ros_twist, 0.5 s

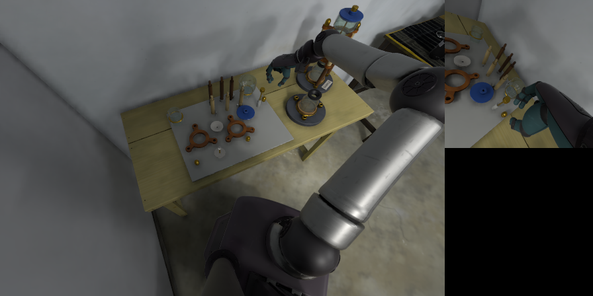R 647 184 178, 1 1 -100, 26 96 1, 26, tips 15 25 124, 24 66 125, 6 66 125, -10 40 66, -22 39 59. Camera 2 176 749, 42 16 -89, 36 -93 0

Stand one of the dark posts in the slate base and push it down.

twist: {linear: {x: -0.067, y: 0.230, z: 0.017}, angular: {x: 0.02, y: 0.00, z: 0.23}}
gripper: {position: 0.025}
thumb: {thumb_x: 0.000, thumb_y: 0.004, thumb_z: 0.000}
index: {index_x: 0.000, index_y: 0.000, index_z: 0.000}
middle: {middle_x: 0.000, middle_y: 0.000, middle_z: 0.000}
ring: {ring_x: 0.000, ring_y: -0.001, ring_z: 0.003}
little: {little_x: 0.000, little_y: 0.000, little_z: 0.000}
